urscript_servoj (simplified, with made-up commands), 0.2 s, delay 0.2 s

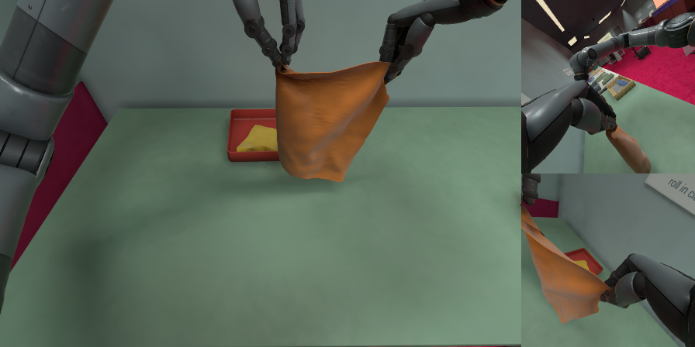R joints 88 95 -65 115 107 -61 23, 568 -235 325, -3 14 -99, 92 40 3, 0, tips 16 40 124, 24 51 125, 6 49 126, -13 48 121. L joints 72 41 -23 99 114 -84 -22, 495 -31 387, -7 -33 -94, 14 93 -34, 0, tips 16 -39 125, 24 -52 125, 6 -50 126, -13 -48 121. Torso joints 585. Base. Head 0 49. Camera 128 0 537, 66 0 -75, 0 -100 0
right: servoj([1.5326, 1.6582, -1.1354, 2.0096, 1.8591, -1.0569, 0.4016])
right: rq_move(255)
right: set_thumb([0.016, 0.040, 0.124])
right: set_index([0.024, 0.051, 0.125])
right: set_middle([0.006, 0.049, 0.126])
right: set_ring([-0.013, 0.048, 0.121])
left: servoj([1.2575, 0.7083, -0.4009, 1.7289, 1.9919, -1.4593, -0.3899])
left: rq_move(255)
left: set_thumb([0.016, -0.039, 0.125])
left: set_index([0.024, -0.052, 0.125])
left: set_middle([0.006, -0.050, 0.126])
left: set_ring([-0.013, -0.048, 0.121])
set_torso([0.585])
set_base([0.000, 0.000, 0.0000])
set_head([-0.0010, 0.8491])

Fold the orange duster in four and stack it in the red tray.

right: servoj([1.5171, 1.7198, -1.1001, 1.9537, 1.9097, -1.0944, 0.1456])
right: set_thumb([0.019, 0.062, 0.116])
right: set_index([0.023, 0.037, 0.119])
right: set_middle([0.006, 0.041, 0.121])
left: servoj([1.2866, 0.6722, -0.4979, 1.8502, 1.8705, -1.3561, -0.2203])
left: set_thumb([0.019, -0.061, 0.116])
left: set_index([0.023, -0.041, 0.121])
left: set_middle([0.006, -0.042, 0.122])
set_base([0.000, 0.000, -0.0004])
